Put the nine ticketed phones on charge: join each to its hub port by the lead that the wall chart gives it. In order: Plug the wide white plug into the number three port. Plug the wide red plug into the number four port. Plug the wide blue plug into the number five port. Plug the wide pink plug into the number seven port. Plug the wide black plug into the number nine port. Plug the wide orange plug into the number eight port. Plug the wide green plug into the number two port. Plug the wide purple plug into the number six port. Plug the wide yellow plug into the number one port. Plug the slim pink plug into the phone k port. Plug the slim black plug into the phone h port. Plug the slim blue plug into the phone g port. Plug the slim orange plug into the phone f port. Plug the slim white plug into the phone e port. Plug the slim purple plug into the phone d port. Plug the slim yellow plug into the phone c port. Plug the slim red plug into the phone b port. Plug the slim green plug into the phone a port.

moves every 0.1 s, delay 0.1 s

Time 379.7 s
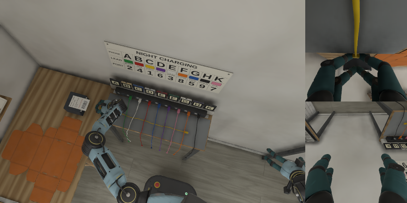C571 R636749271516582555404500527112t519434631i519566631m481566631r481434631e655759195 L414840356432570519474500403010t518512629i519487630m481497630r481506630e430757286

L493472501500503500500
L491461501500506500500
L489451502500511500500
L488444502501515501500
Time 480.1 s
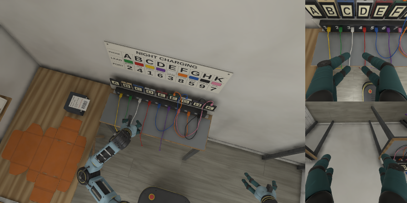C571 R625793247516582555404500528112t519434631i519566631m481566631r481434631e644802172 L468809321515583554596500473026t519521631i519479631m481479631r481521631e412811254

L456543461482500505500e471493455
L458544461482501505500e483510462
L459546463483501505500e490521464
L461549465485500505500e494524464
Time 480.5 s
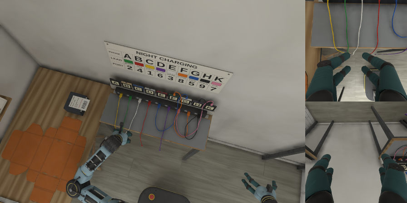C571 R625792247516582555404500528112t519434631i519566631m481566631r481434631e644802172 L454823309511592537596499473026t519521631i519479631m481479631r481521631e402810240

L466553471489499504500e498529463
L472558476e503534461
L480564483498499502500
L486569488502500500500
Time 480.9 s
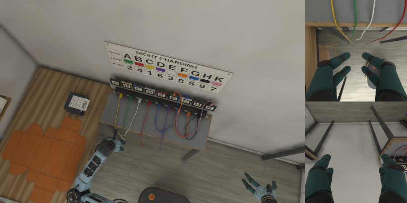C571 R625793247516582555404500528112t519434631i519566631m481566631r481434631e644802172 L443840300508596525596499472026t519521631i519479631m481479631r481521631e402820228

L490571491505500500500
L492572493507500499500
L493571494509499499500e515524455
L494570496511499498500e516520456
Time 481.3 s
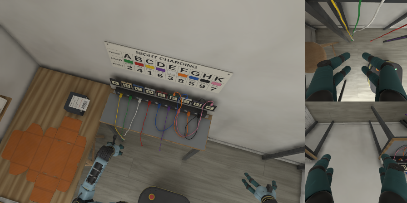C571 R625793247516582555404500528112t519434631i519566631m481566631r481434631e644802172 L440862297509595528596499472026t519521631i519479631m481479631r481521631e405831215

L496568498514500497500
L498566499516500496500
L499564501518500495500
L500562502519500495500
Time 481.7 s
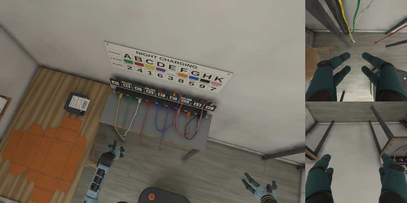C571 R625793247516582555404500528112t519434631i519566631m481566631r481434631e644802172 L439881297512592538596499472026t519521631i519479631m481479631r481521631e411837202

L501558502519499496500e524516474
L501553501518499496500e521513481
L501542501514499497500
L500530500511500498500
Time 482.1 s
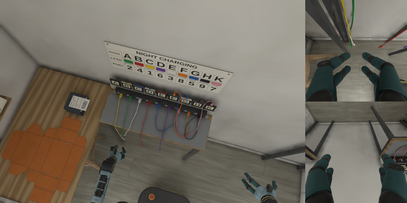C571 R625793247516582555404500528112t519434631i519566631m481566631r481434631e644802172 L439902299517580557596499472026t519521631i519479631m481479631r481521631e418842194

L500518500
hold
hold
hold
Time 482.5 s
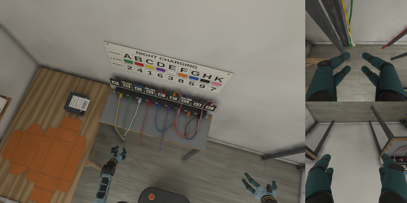C571 R625793247516582555404500528112t519434631i519566631m481566631r481434631e644802172 L439909300518574564596500472026t519521631i519479631m481479631r481521631e421844192

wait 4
L500500500
L501500500
hold
hold
hold
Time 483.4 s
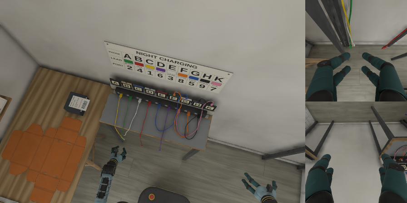C571 R625793247516582555404500528112t519434631i519566631m481566631r481434631e644802172 L439910300518574564596500472026t519521631i519479631m481479631r481521631e421844192

L500494500502500499500
L501486500504500498500
L503473501507500497500
L505462502511500497500
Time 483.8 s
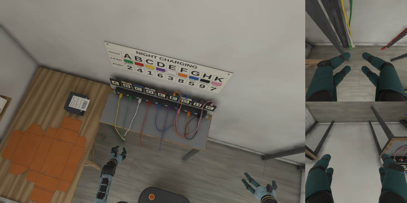C571 R625793247516582555404500528112t519434631i519566631m481566631r481434631e644802172 L440907300519572566596500472026t519521631i519479631m481479631r481521631e421844192

L507454502513500496500
L507450502515500496500
L508449502515500496500
L507450502515500496500
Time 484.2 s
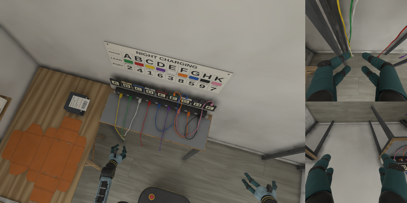C571 R625793247516582555404500528112t519434631i519566631m481566631r481434631e644802172 L442893301522562575596500473026t519521631i519479631m481479631r481521631e421842186

L506458502512500496500
L505468502509500497500
L503481501506500498500
hold
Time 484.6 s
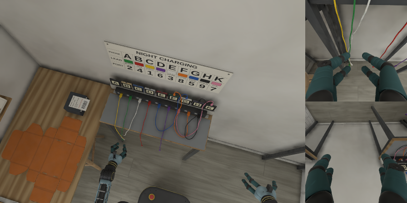C571 R625793247516582555404500528112t519434631i519566631m481566631r481434631e644802172 L444881302523553582596500473026t519521631i519479631m481479631r481521631e421839182

L500496500
hold
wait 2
L502497501501499500500t500512500i500488500m500488500r500512500
L506493502501498500500t500516500i500484500m500484500r500516500
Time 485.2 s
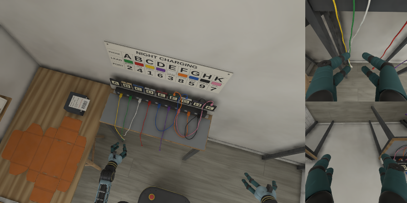C571 R625793247516582555404500528112t519434631i519566631m481566631r481434631e644802172 L444878302524550583596500473026t519521631i519479631m481479631r481521631e421839181

L511486505502496500500
L515481507502495499500
L517478508502494499500
L519476508503493499500
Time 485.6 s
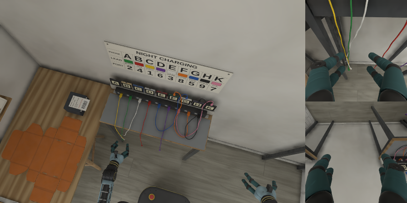C571 R625793247516582555404500528112t519434631i519566631m481566631r481434631e644802172 L447875303521548585597500476056t519536631i519465631m481465631r481536631e427843181

L520475509503493500500e536521506
L520475509503493500500e535520508
L518476509503493500500e533518509
L516478507503493499500
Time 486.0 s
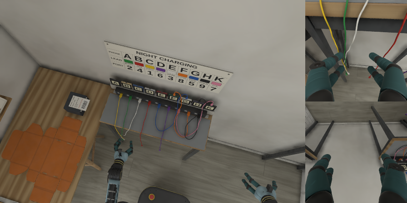C571 R625793247516582555404500528112t519434631i519566631m481566631r481434631e644802172 L453867306515546588599500483058t519537631i519463631m481463631r481537631e438850182

L511483505
L507489504
L504495505
L503497508
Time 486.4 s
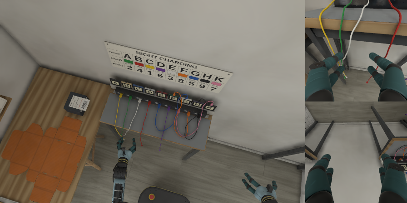C571 R625793247516582555404500528112t519434631i519566631m481566631r481434631e644802172 L457862308510544589599500489058t519537631i519463631m481463631r481537631e446854185

L502498512
L503498515
L503497518
L503497519
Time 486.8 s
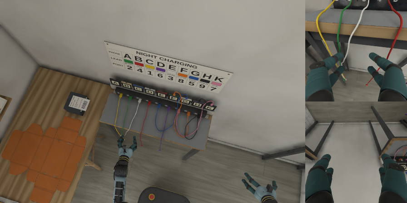C571 R625793247516582555404500528112t519434631i519566631m481566631r481434631e644802172 L458861311510544589599500489058t519537631i519463631m481463631r481537631e447856189

L503497519
L503497518
L502500514
L501504510
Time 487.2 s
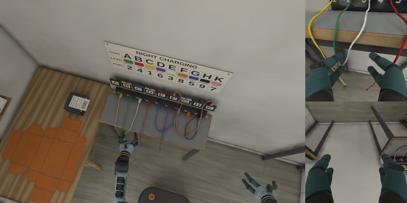C571 R625793247516582555404500528112t519434631i519566631m481566631r481434631e644802172 L460860318510544589599500489058t519537631i519463631m481463631r481537631e448858196

L500510505
L500515502
L499519500
L499521500
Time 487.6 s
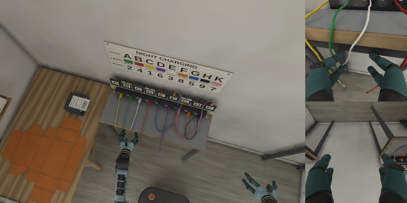C571 R625793247516582555404500528112t519434631i519566631m481566631r481434631e644802172 L460863321510544589599500489058t519537631i519463631m481463631r481537631e449859198

L499523500500499500500
L499523500e500499496
L499522499e499499496
L499522499e498499497
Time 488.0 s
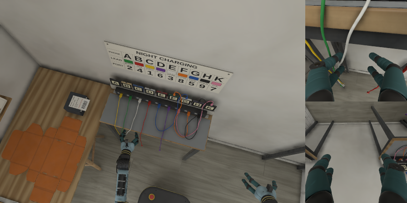C571 R625793247516582555404500528112t519434631i519566631m481566631r481434631e644802172 L460869321510544589599500489058t519537631i519463631m481463631r481537631e450859196

L499522499e500499497
L499523499e500499498
L499523499e500500498
L499522499e500500499
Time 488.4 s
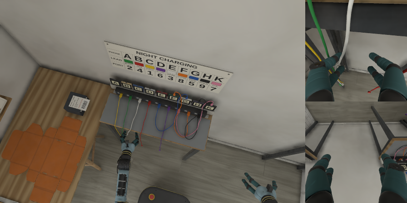C571 R625793247516582555404500528112t519434631i519566631m481566631r481434631e644802172 L460877321509544590599500490058t519537631i519463631m481463631r481537631e449858196

L498522499
L498522499499500500500
L499522499
L499522499
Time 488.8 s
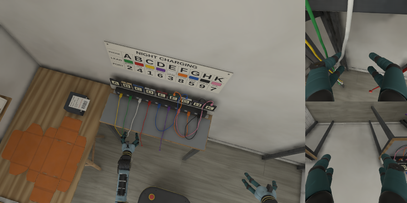C571 R625793247516582555404500528112t519434631i519566631m481566631r481434631e644802172 L460884321509544589599500490058t519537631i519463631m481463631r481537631e449858195

L499523499499500500500
L499523499
L499522499
L499522499499500500500
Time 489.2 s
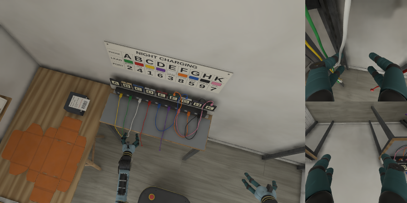C571 R625793247516582555404500528112t519434631i519566631m481566631r481434631e644802172 L459891321509545589599500490058t519537631i519463631m481463631r481537631e450858196

L499522499
L499523499499500500500
L499523499
L499522499499500500500
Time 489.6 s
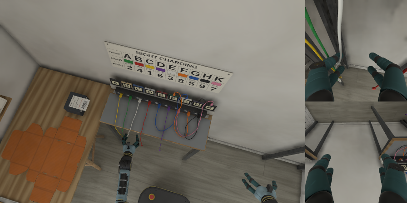C571 R625793247516582555404500528112t519434631i519566631m481566631r481434631e644802172 L459898321509545589599500490058t519537631i519463631m481463631r481537631e450859197

L499522499
L499521499
L499518499499500500500
L499514499
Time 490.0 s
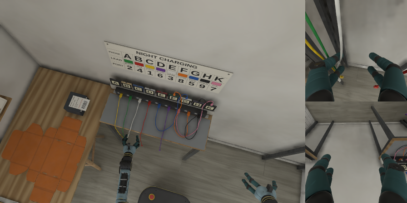C571 R625793247516582555404500528112t519434631i519566631m481566631r481434631e644802172 L459906321509546588599500490058t519537631i519463631m481463631r481537631e450859199

hold
L499504499
hold
hold
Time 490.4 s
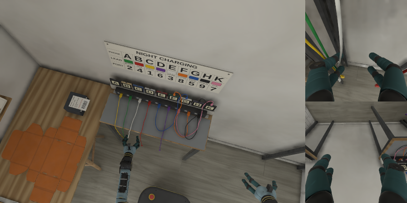C571 R625793247516582555404500528112t519434631i519566631m481566631r481434631e644802172 L459909321509547588599500490058t519537631i519463631m481463631r481537631e450859200

hold
hold
hold
hold
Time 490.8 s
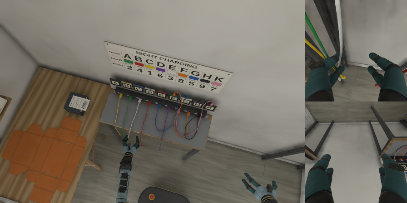C571 R625793247516582555404500528112t519434631i519566631m481566631r481434631e644802172 L459910321509547588599500490058t519537631i519463631m481463631r481537631e450859200

hold
hold
hold
hold
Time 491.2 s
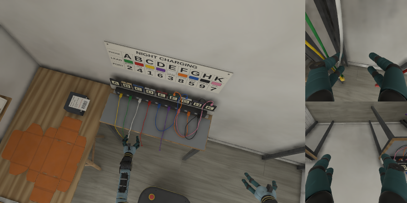C571 R625793247516582555404500528112t519434631i519566631m481566631r481434631e644802172 L459910321509547588599500490058t519537631i519463631m481463631r481537631e450859200

hold
hold
hold
hold
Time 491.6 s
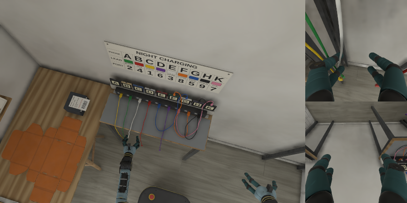C571 R625793247516582555404500528112t519434631i519566631m481566631r481434631e644802172 L459910321509547588599500490058t519537631i519463631m481463631r481537631e450859200

hold
hold
hold
hold
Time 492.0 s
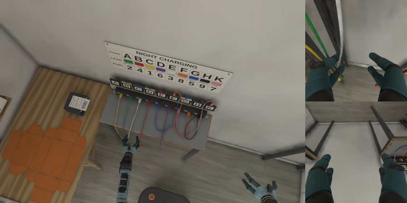C571 R625793247516582555404500528112t519434631i519566631m481566631r481434631e644802172 L459910321509547588599500490058t519537631i519463631m481463631r481537631e450859200

hold
hold
hold
hold
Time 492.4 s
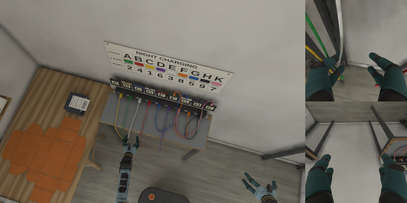C571 R625793247516582555404500528112t519434631i519566631m481566631r481434631e644802172 L459910321509547588599500490058t519537631i519463631m481463631r481537631e450859200

hold
hold
hold
hold
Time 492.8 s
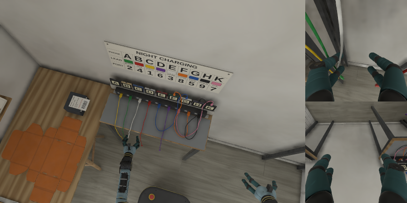C571 R625793247516582555404500528112t519434631i519566631m481566631r481434631e644802172 L459910321509547588599500490058t519537631i519463631m481463631r481537631e450859200

hold
hold
hold
hold
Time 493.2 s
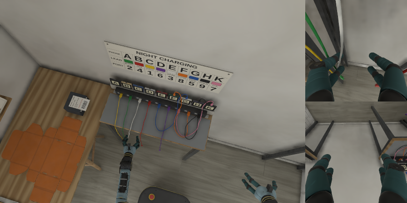C571 R625793247516582555404500528112t519434631i519566631m481566631r481434631e644802172 L459910321509547588599500490058t519537631i519463631m481463631r481537631e450859200

hold
hold
hold
hold
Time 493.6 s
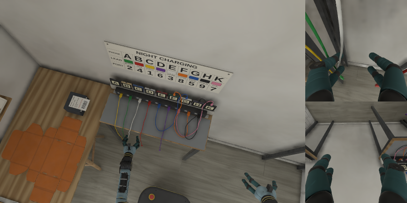C571 R625793247516582555404500528112t519434631i519566631m481566631r481434631e644802172 L459910321509547588599500490058t519537631i519463631m481463631r481537631e450859200

hold
hold
hold
hold
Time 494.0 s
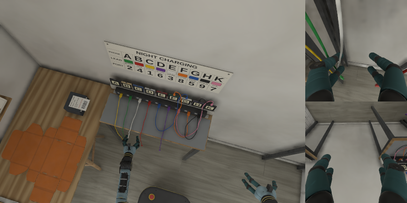C571 R625793247516582555404500528112t519434631i519566631m481566631r481434631e644802172 L459910321509547588599500490058t519537631i519463631m481463631r481537631e450859200

hold
hold
hold
hold
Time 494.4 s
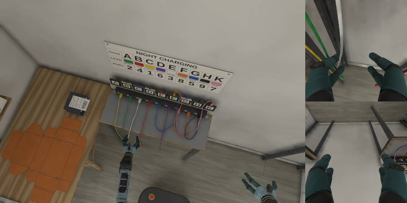C571 R625793247516582555404500528112t519434631i519566631m481566631r481434631e644802172 L459910321509547588599500490058t519537631i519463631m481463631r481537631e450859200

L500500499500501500500t500498500i500502500m500502500r500498500
L502501498499502500500t500495500i500505500m500505500r500495500
L504501497498503500500
L506502495497504500500t500495500i500505500m500505500r500495500
L507502494497505501500t500495500i500505500m500505500r500495500
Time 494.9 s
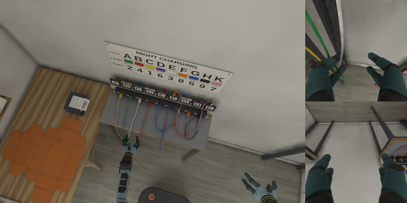C571 R625793247516582555404500528112t519434631i519566631m481566631r481434631e644802172 L460910320510547587599500488051t519533631i519466631m481466631r481534631e448859200

L508503494497505501500t500499500i500502500m500502500r500498500
L508503494497505501500t500492499i500512498m500512498r500488498
L508502494497505500500t500498500i500502500m500502500r500498500
L506502495497504500500t500492499i500511498m500511498r500489498
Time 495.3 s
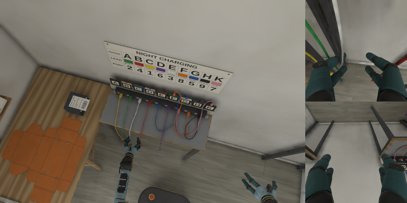C571 R625793247516582555404500528112t519434631i519566631m481566631r481434631e644802172 L462911318514551585599501483043t519529631i519471631m481471631r481529631e446858200

L504501496498503500500t500502501i500497501m500497501r500503501
Lt500502500m500497500
Li500495501
hold
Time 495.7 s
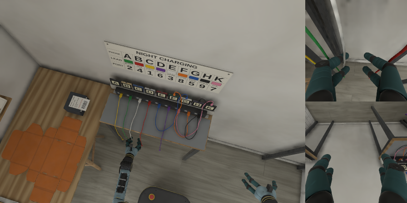C571 R625793247516582555404500528112t519434631i519566631m481566631r481434631e644802172 L464911317517553583598500480033t519525631i519476631m481476631r481524630e444858200

hold
hold
hold
hold
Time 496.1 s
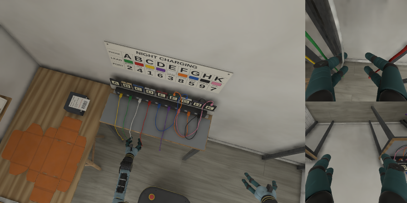C571 R625793247516582555404500528112t519434631i519566631m481566631r481434631e644802172 L464911317517553583598500479040t519528631i519472631m481472631r481528631e444858200

hold
hold
hold
hold
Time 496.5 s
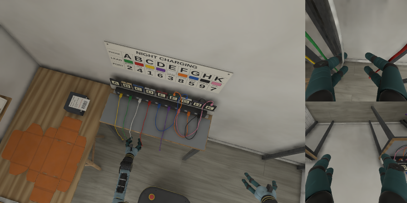C571 R625793247516582555404500528112t519434631i519566631m481566631r481434631e644802172 L464911317517553583598500479040t519528631i519472631m481472631r481528631e444858200

hold
hold
hold
hold
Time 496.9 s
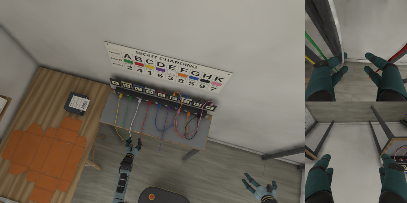C571 R625793247516582555404500528112t519434631i519566631m481566631r481434631e644802172 L464911317517553583598500479040t519528631i519472631m481472631r481528631e444858200

hold
L498499498
L497499496
L495498493499501500500
L494498491
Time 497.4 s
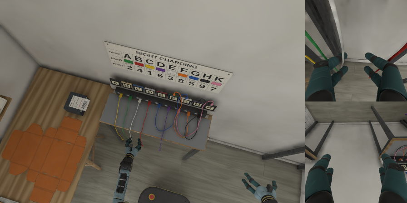C571 R625793247516582555404500528112t519434631i519566631m481566631r481434631e644802172 L464911317517553583598500479040t519528631i519472631m481472631r481528631e443858199

L492497488498501500500
L491497487
L491497486
L491498486498501500500
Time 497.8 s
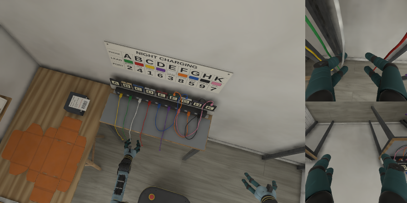C571 R625793247516582555404500528112t519434631i519566631m481566631r481434631e644802172 L462911313518554582598500478040t519528631i519472631m481472631r481528631e440856197

L490501487497501501500
L489506487496502501500
L488512489494502501500
L488518489492502502500t500495500i500505500m500504500r500495500
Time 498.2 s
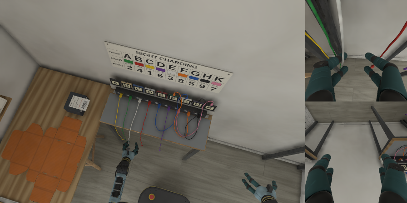C571 R625793247516582555404500528112t519434631i519566631m481566631r481434631e644802172 L459911309519557580597500477040t519528631i519472631m481472631r481528631e437854194

L488522490491503502500
L488523490491503503500i500505500m500504500r500495500
L489521492491503502500t500496500i500504500m500504500r500496500e483494511
L491517494493502502500t500494498i500510497m500509498r500490497e486495510
